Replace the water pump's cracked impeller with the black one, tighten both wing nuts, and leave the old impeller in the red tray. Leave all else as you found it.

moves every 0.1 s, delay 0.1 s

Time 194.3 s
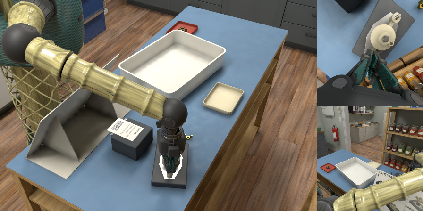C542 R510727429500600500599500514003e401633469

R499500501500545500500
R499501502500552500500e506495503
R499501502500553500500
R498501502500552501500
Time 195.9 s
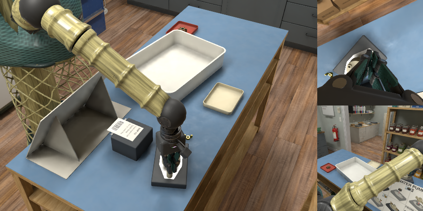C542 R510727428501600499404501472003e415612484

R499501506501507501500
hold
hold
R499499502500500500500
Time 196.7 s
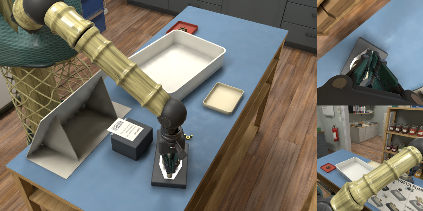C542 R510727428501600499401500486003e418610486

hold
hold
hold
R499500501500499500528
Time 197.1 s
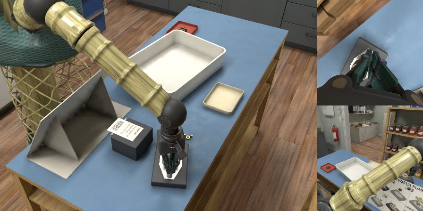C542 R510727428501600499401500486003e418611486

R499500503
R499501505501499500500
hold
R500502500501498501500
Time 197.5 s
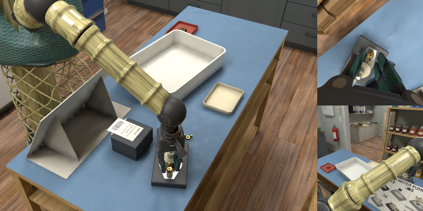C542 R510726430501600500401500485034e417611486

R500500498500488500500
R499498498500474500500
R499494499500460500500e485509488
R500491501500449500500e482512485
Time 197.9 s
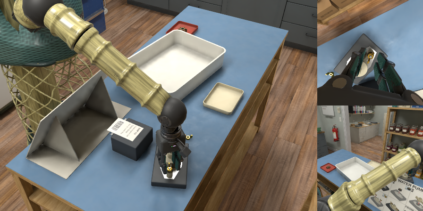C542 R509726429500600500409500459034e416613484

R500493502500445500500e483514486
R501495502500444499500e486514487
R501497502500445499500e487515488
R500498502500446500500
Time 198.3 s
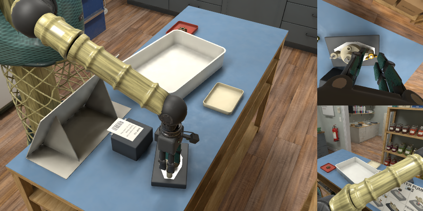C542 R510724429500600500468500405034e409619478

R499500501500446500500e490517489
R500499500500445500500
R500500500500445499500
R500500500500446499500e491515491
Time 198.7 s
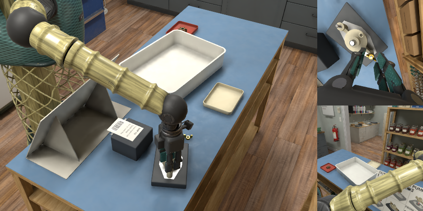C542 R510723429500600500547500412034e405625474

R499502500500446500500
R500502500500447500500
R500504501500448500500e494513494
R500507501500453499500e495515493
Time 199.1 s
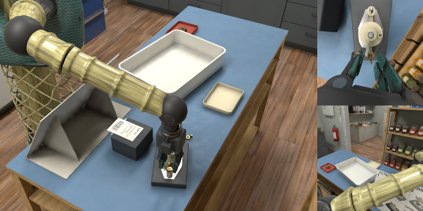C542 R510724429500600500596500472034e402630471

R500507500500463499500e496512495
R500504501499480500500
R500500502499494500500
hold
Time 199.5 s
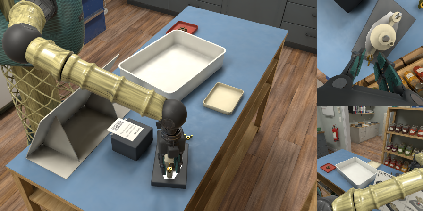C542 R510727429500600500599500516034e401634469

hold
hold
hold
R500498504
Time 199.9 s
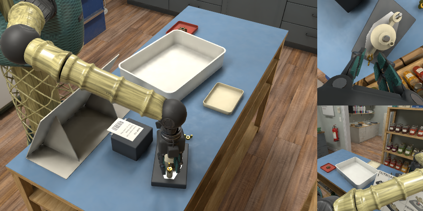C542 R510727428500600500599500516034e400634469

hold
hold
hold
hold
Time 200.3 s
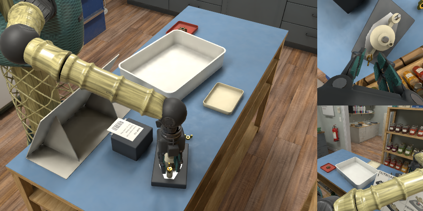C542 R510727429500600499599500516034e400633469

R500500501500500500466
hold
hold
hold
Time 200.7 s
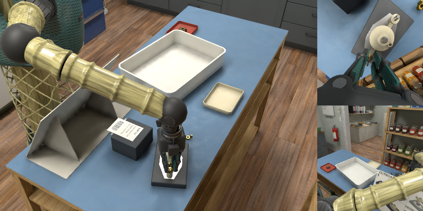C542 R510726429500600499599500516017e400633469

hold
hold
R500501500501501500500
R500501501501517500500
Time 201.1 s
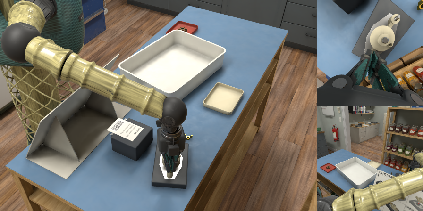C542 R510726429500600499599500515003e400634469

R501501501500538500500
R501501501500550500500
R500501501501553500500e506494504
R500501501501553500500
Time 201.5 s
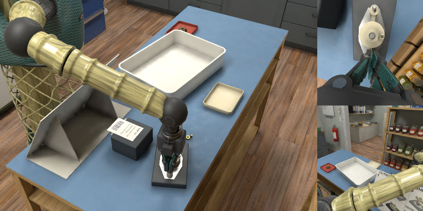C542 R510726429500600499592499461003e402631471

R499501501501553500500
R499501502501553500500e507491506
R498501502501553500500
R498501503501553500500e508491506
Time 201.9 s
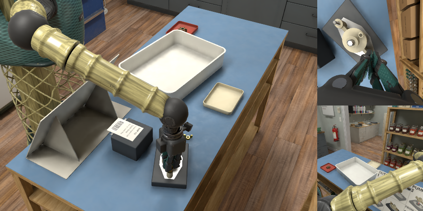C542 R511726429500600499546499411003e406626473

R498501503501554501500
R497501504501554501500
R497501504500554501500e511490509
R497501505500553501500e511492509
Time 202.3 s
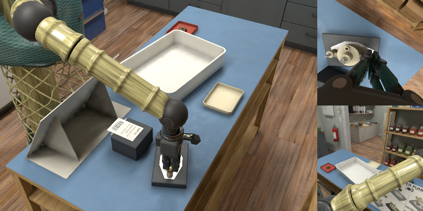C542 R511726428501600500460500408003e410620477

R497501505500552501500e514492510
R497501506501553501500e516492511
R497501506501552501500e517494511
R498501507501535501500e514499507
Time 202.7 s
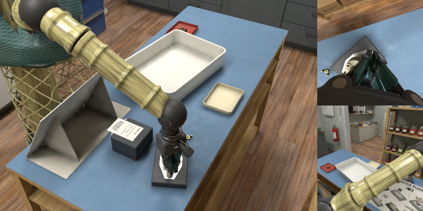C542 R510726427502600499407501463003e415614483

R499501507501514502500e507506500
hold
R500501507
R499499502500500500500
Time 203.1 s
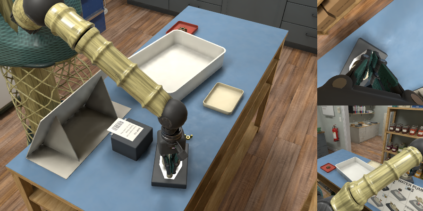C542 R510726427500600499401500484003e418611486

hold
hold
hold
R499500501
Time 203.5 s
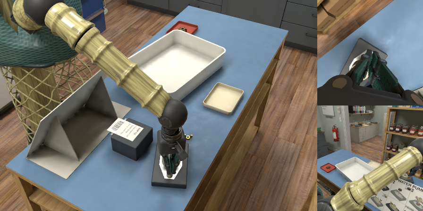C542 R510726427500600499401500484003e418611486

hold
hold
hold
hold
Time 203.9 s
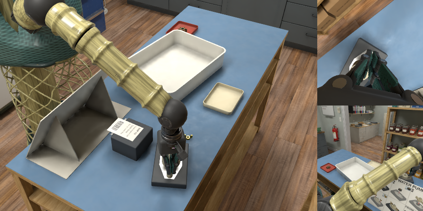C542 R510726427500600499401500484003e418611486

R499500502500500500528
R499500505501500500500
R500501507
hold
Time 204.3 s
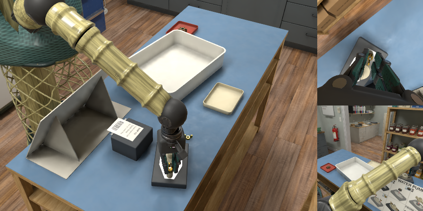C542 R510726429500600500401500484031e418612485

hold
hold
R499501498500494500500
R499499498500482500500
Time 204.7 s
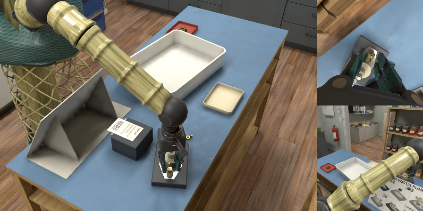C542 R510726429500600499401500483034e418613485

R500495500500467500500
R500491502500454500500e484510487
R499492503500446500500e481514484
R500495502500444500500
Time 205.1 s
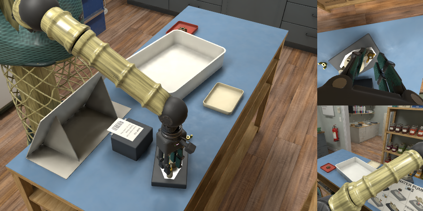C542 R510725429500600500424500435034e414615482

R500497501500444500500
R500499500500445499500
R500499500500445499500e487516488
R499500500500445500500
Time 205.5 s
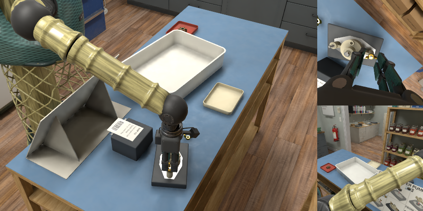C542 R510724429500600500487500401034e408621476

R499500501500445500500
R501499502500446500500e491515491
R500498502500445500500
R500500502500446499500
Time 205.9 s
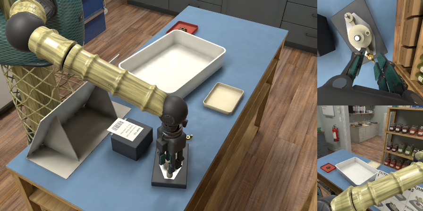C542 R510724429500600500571500430034e404627472

R500502502500448499500
R500505502499451500500
R500507502499455500500e497515494
R500505503500471500500
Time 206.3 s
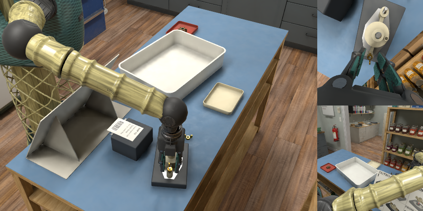C542 R510725429500600500599500490034e401631470

R499502502500489500500
R500499502
hold
R500499502500500500466
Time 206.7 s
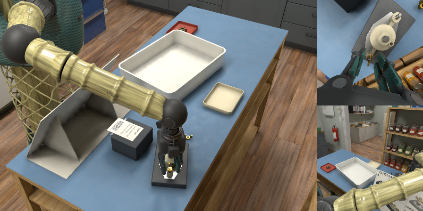C542 R510727429500600500599500516034e401634469

hold
hold
hold
R500499502500502500500
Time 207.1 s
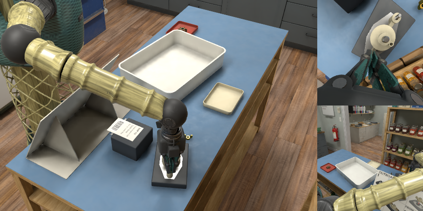C542 R510727429500600500599500516003e401634469

R500499502500518500500
R500499502500538500500
R500499502500549500500
R500500502500552500500e507496504
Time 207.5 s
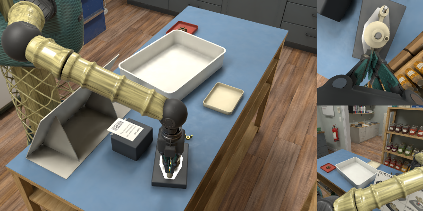C542 R510727429500600500598500479003e401632470

R500500502500553500500
R500500502500553500500e509496504
R500500502500553501500
R499500502500552501500
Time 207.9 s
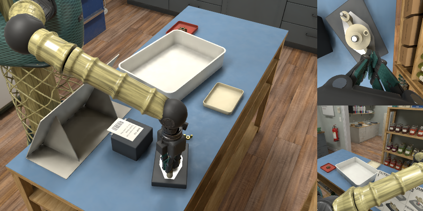C542 R510727429501600500554499416003e404627472

R499500502500553500500e510494506
R499500502500553501500
R499500503501552501500e512497506
R499500503500552501500
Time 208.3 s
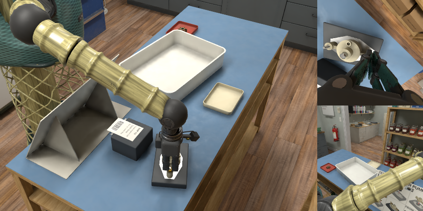C542 R510727428501600500479500402003e408621476

R499500503500553501500
R498500503501553501500e515495509
R499500503501553501500
R498500504501552501500e516498509
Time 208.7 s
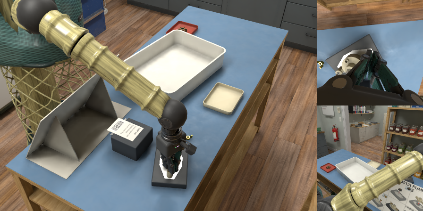C542 R510727428501600500416501446003e413615481

R499500504501535501500e512502505
R499500504501514501500e506507499
Re502510495
hold
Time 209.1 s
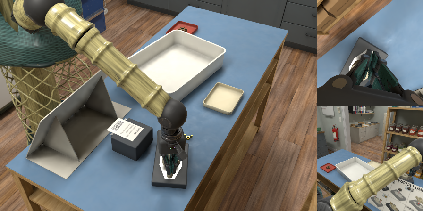C542 R510727428501600499401500485003e418611486

R499500501500500500500
hold
hold
hold
R499500500500500500500
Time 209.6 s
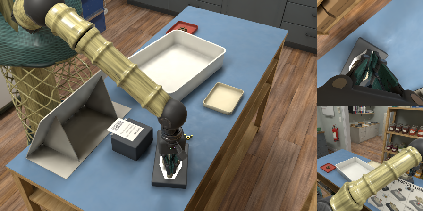C542 R510727428501600499401500485003e418612486

hold
hold
hold
hold
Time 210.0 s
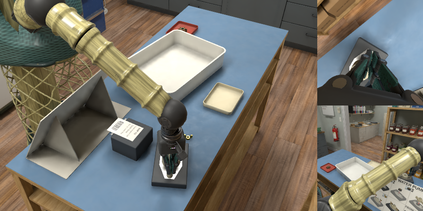C542 R510727428501600499401500485003e418613485

hold
hold
hold
hold
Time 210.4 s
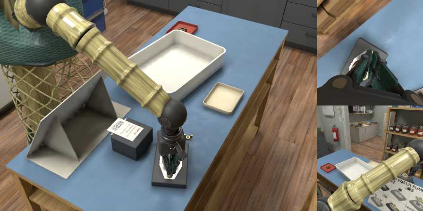C542 R510727428501600499401501485003e418614484

R499500500500500500528
R500500502
R500499504501499501500
R501498504
